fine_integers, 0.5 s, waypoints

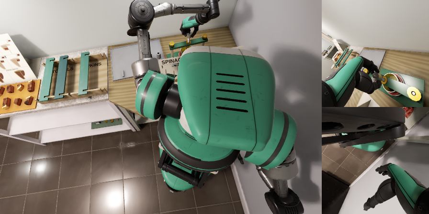R 36 -255 785, -67 -58 -46, 40 23 -89, 96, tips 15 -12 123, 21 106 124, 4 106 125, -13 107 122, -28 104 102. L 510 244 1072, 0 0 -100, -7 -100 0, 21, tips 15 -28 124, 23 -64 125, 6 -64 125, -10 -43 56, -22 -42 51. Base. Camera -212 14 1778, 33 24 -91, 43 -90 -8
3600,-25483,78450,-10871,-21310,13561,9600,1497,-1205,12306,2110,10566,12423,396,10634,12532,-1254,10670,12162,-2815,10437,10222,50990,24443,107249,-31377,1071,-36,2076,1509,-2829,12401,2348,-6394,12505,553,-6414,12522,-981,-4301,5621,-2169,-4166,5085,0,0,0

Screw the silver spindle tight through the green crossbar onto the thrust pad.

3618,-25479,78476,-10871,-21306,13571,9600,1492,-1201,12307,2112,10562,12425,393,10631,12533,-1256,10666,12164,-2816,10434,10224,51010,24413,107022,-26350,16944,-51,548,1567,-4076,12101,2265,-5793,12331,643,-5924,12321,-992,-4324,5614,-2118,-4126,5139,5,2,-1
